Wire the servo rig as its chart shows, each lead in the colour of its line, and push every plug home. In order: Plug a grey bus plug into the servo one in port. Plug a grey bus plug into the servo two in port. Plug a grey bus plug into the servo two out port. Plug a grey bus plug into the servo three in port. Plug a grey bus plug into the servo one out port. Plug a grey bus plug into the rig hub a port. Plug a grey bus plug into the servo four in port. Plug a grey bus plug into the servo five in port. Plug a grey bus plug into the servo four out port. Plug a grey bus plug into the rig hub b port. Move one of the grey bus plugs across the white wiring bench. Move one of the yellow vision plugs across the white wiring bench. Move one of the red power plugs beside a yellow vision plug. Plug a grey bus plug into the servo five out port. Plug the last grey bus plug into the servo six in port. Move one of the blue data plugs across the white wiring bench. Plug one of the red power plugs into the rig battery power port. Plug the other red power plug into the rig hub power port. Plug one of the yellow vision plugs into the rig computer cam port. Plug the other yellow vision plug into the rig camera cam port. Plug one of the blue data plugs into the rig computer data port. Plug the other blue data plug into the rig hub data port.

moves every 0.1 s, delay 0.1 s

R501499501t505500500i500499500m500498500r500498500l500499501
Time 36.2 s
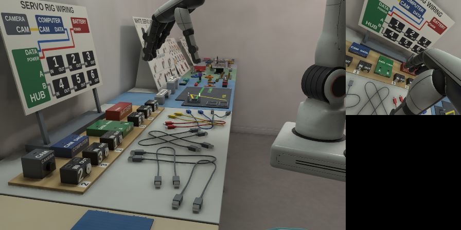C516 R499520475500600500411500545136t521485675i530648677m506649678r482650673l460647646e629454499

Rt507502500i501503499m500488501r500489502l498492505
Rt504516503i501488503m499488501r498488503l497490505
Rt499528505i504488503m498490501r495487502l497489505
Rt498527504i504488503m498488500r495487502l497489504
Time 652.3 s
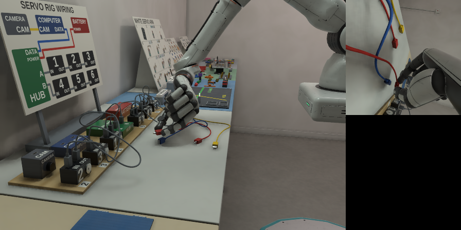C516 R493573469433550446563500422000t528555675i531587679m508553598r486552585l470552579e578455523

R500509501t506508497i499494498
R501510501t506508497
R501508501t504507498
R501505501t501507498
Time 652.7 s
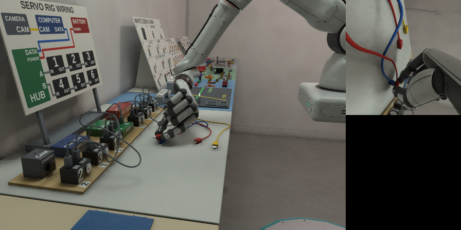C516 R492576469432550445563500422000t533555674i531588679m508553598r486552585l470552579e576458523

R501506501t499506498i500494498
hold
hold
hold
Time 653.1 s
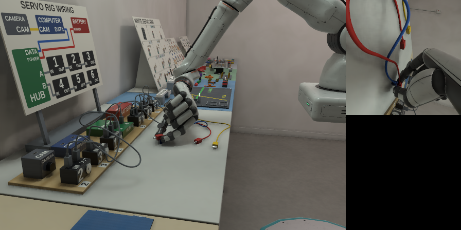C516 R492578470432550446563500422000t531556674i531588679m508553598r486552585l470552579e575459523

hold
hold
hold
hold
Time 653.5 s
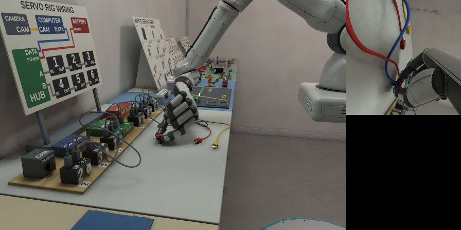C516 R492578470433550446563500422000t531556674i531587678m508553598r486552585l470552579e575459523

hold
hold
hold
Rt500506498
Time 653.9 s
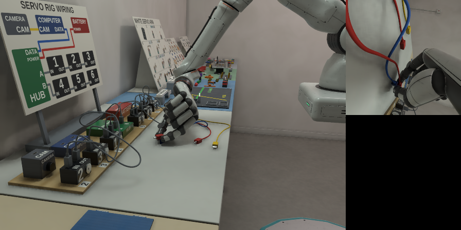C516 R492578470433550446563500422000t531557674i531586678m508553598r486552585l470552579e575459523

Rt500507498
Rt499508497
hold
hold
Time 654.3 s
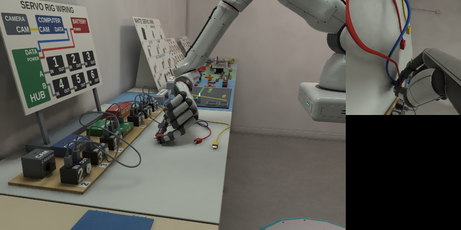C516 R492578470433550446563500422000t530559673i531586678m508553598r486552585l470552579e575459523

hold
Rt497510499i499489496
Rt497515496
Rt497516495
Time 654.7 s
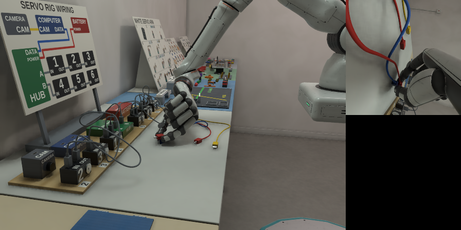C516 R492578470433550446563500422000t526559675i531588678m508553598r486552585l470552579e575459523

Rt500516494
Rt503514495
Rt507513495i499486496
Rt509513495
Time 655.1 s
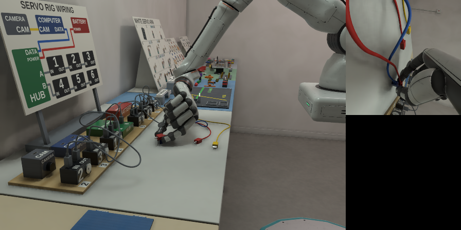C516 R492578470433550446563500422000t525560675i531590679m508553598r486552585l470552579e575459523

hold
hold
hold
hold
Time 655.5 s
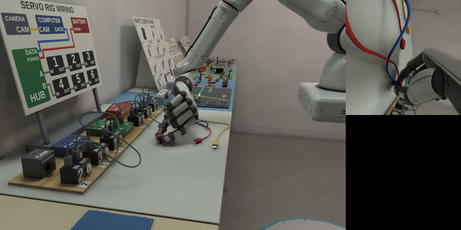C516 R492578470432550446563500422000t530559675i532590679m508553598r486552585l470552579e575459523

R503500500 B501500500
R506500499 B504500500
R509500499 B507500500
R510500499 B509500500
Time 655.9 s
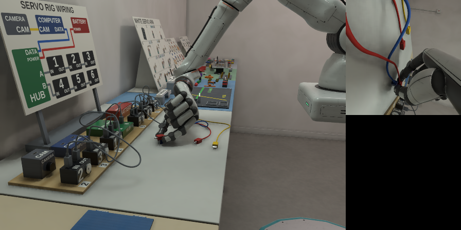C516 R493578470432550446563500422000t530559675i532590679m508553598r486552585l470552579e574458523

R509500499 B508500500
R506499499 B505500500
hold
hold
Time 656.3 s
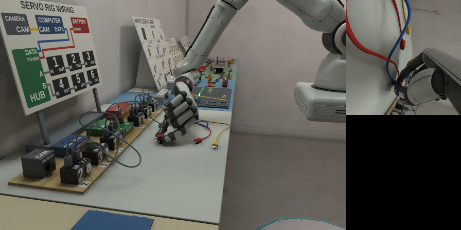C516 R493578470432550446563500422000t530559675i532590679m508553598r486552585l470552579e573457524

hold
hold
hold
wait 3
R504489504500501499500
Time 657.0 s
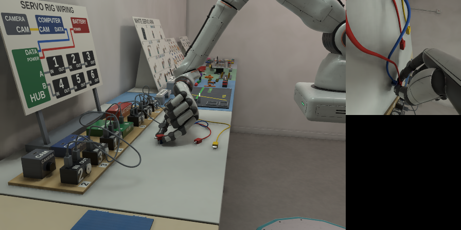C516 R493578470432550446563500422000t530559675i532590679m508553598r486552585l470552579e573457524

R506479507501503498500
R501479509503507495500
R494487508504510492500
R490491507505513490500
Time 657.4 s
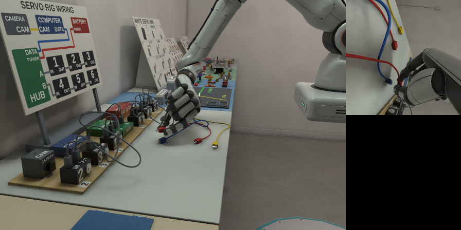C516 R493572473432555452557499418000t531559675i532590679m508553598r486552585l470552579e579449523

R489491507505514489500
R489491507504515490500
R488491508504516491500
R489492509503516492500
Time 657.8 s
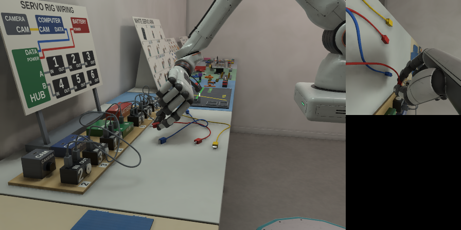C516 R487569477433569471537498407000t531559675i532590679m508553598r486552585l470552579e583444520

R489492509503516492500
R489492509502516492500
R489492508502516493500
R489492508502517494500
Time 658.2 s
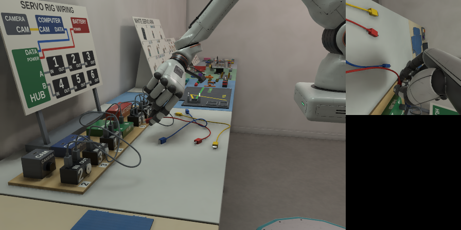C516 R482567481438578490514498401000t531559675i532590679m508553598r486552585l470552579e587441518

R489492508501517495500
R489494509500516496500
R490500509500515496500
R492511506501510498500
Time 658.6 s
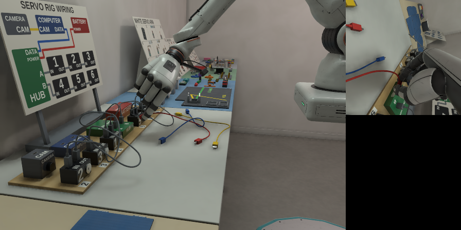C516 R477566486445583505488499401000t531559675i532590679m508553598r486552585l470552579e588439516

R494522503501505499500
R496525502500502500500
R496521502
R496511502
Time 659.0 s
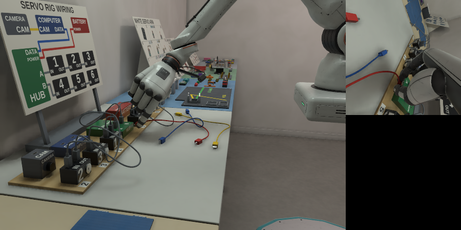C516 R474575487447584510481500402000t531559675i532590679m508553598r486552585l470552579e582445516

R496502502
R497496501501500503500
R498493501501500505500
R499492501501500506500
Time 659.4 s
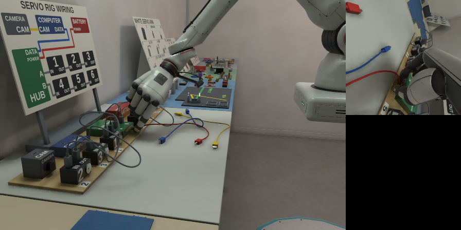C516 R472576487445583511481500402000t531559675i532590679m508553598r486552585l470552579e582445516

R498493502501500506500
R496494502501500505500
R495494502501500505500
R496495502501500506500
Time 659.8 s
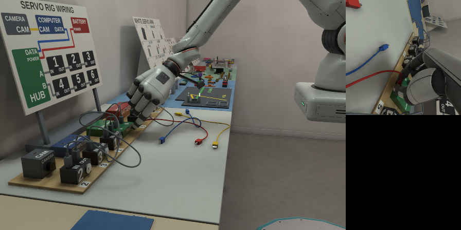C516 R470573488439578512481500402000t533559675i532590679m508553598r486552585l470552579e583444515

R497496502501500506500
R497496502501500506500
R496496501501500506500
R496497501502500506500
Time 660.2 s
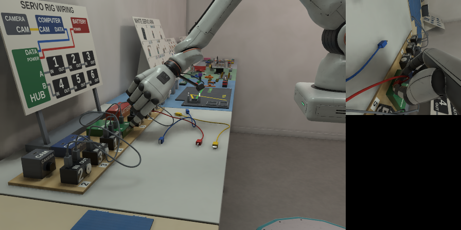C516 R468572488432573513481499402000t533559675i532590679m508553598r486552585l470552579e583444515

R498496501502500505500
R506487500
R514476498500500502500
R521466497499500501500
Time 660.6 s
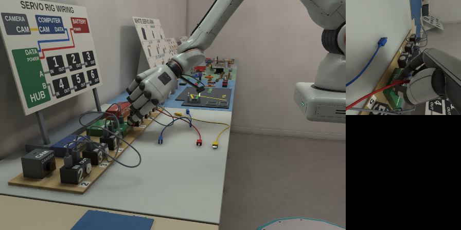C516 R469568488428568514481500402000t533559675i532590679m508553598r486552585l470552579e587440515

R522460497498500500500
R515458499496498500500
R506460501494497499500
R499468505494497498500
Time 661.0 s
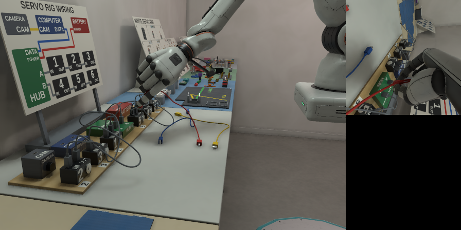C516 R476550487427568509483495402000t533559675i532590679m508553598r486552585l470552579e599431516

R495476509495498498500
R488485517496499497500
R482492525496499495500
R475497533496500494500
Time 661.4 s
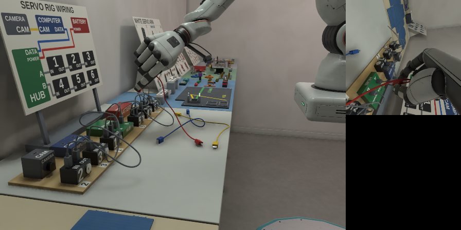C516 R472542492430571503485489402000t533559675i532590679m508553598r486552585l470552579e598432520

R470498539497500493500
R469498540499500493500
R468498540501500493500
R469498539502501492500
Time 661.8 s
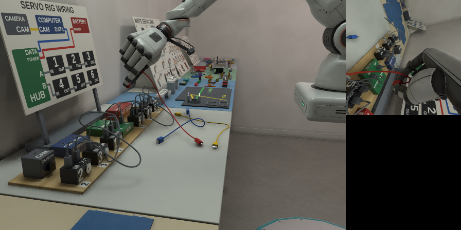C516 R461542506437578500485488402000t533559675i532590679m508553598r486552585l470552579e590439526

R471498537504502493500
R475498531505502494500
R480501524505502496500
R486510515504502498500
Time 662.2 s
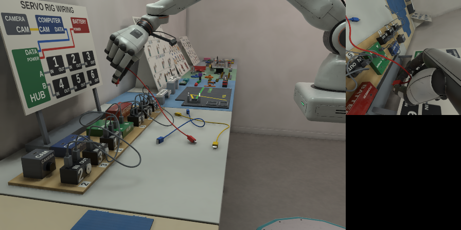C516 R447543523448585506483496402000t533559675i532590679m508553598r486552585l470552579e577454532

R492520509
R497531504501501500500
R499536501
R501531499
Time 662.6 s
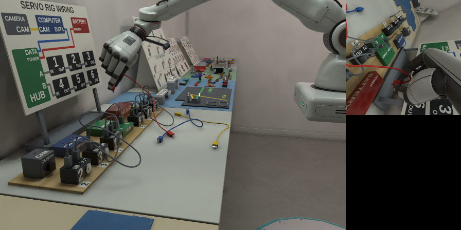C516 R443551527450586509481499402000t533559675i532590679m508553598r486552585l470552579e573460534

R502522499
R502510500
hold
R501499500
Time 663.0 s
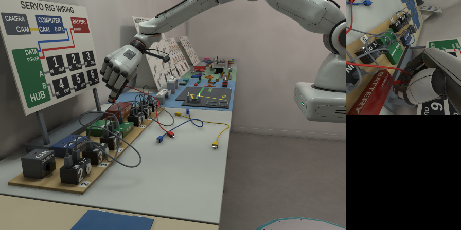C516 R443562527450586509481499402000t533559675i532590679m508553598r486552585l470552579e571464534

hold
hold
hold
hold
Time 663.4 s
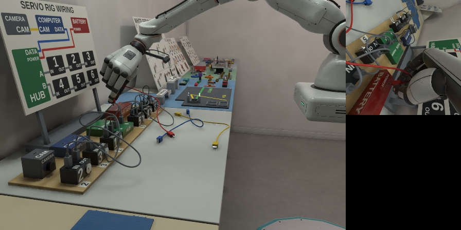C516 R443562527450586509481499402000t533559675i532590679m508553598r486552585l470552579e571464534

hold
R501503502496500500500
R500506503493500500500
R500505504494500500500
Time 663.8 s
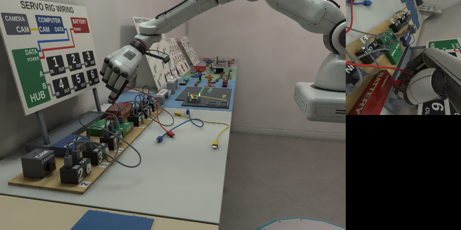C516 R443563527450586506481496402000t533559675i532590679m508553598r486552585l470552579e570466535

hold
R502499500
hold
R501501500
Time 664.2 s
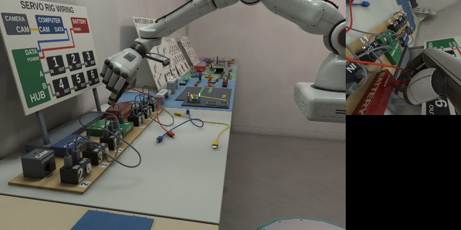C516 R443564527450587503481492402000t533559675i532590679m508553598r486552585l470552579e569467536

R501503500
R501504500
R501503500
R501503500
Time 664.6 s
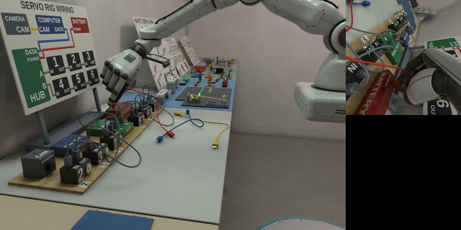C516 R443565527450587503481492402000t533559675i531590679m508553598r486552585l470552579e569468536

hold
hold
R502502500
R502503500
